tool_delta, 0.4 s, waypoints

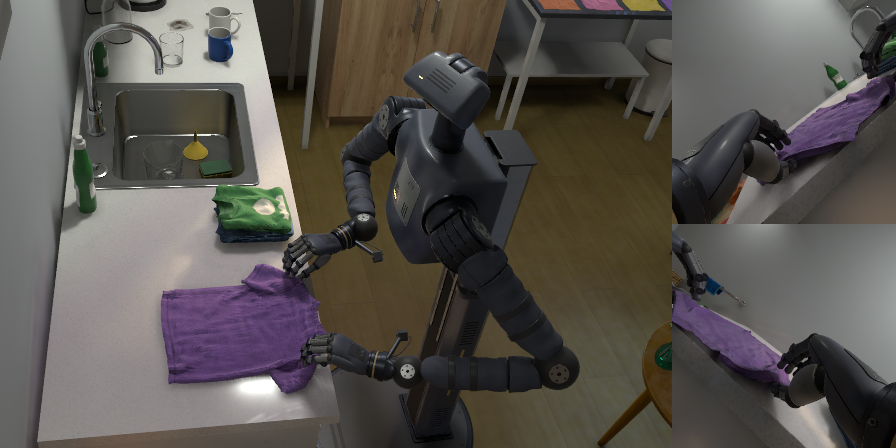R 56 1401 1369, -61 67 -43, -55 -74 -39, 23, tips 15 28 125, 21 66 125, 4 66 126, -12 65 122, -28 66 109. L 103 1399 1120, -72 67 19, 64 75 -17, 22, tips 15 -28 125, 21 -65 126, 4 -65 125, -13 -65 121, -28 -67 109. Base. Camera 1434, 7 66 74, 99 -11 0

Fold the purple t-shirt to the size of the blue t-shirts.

R499501498511500500513t500492500i500508500m500508500r500509500l500510500 L500499498489500499513t500508500i500491500m500491500r500491500l500490500 B500500500
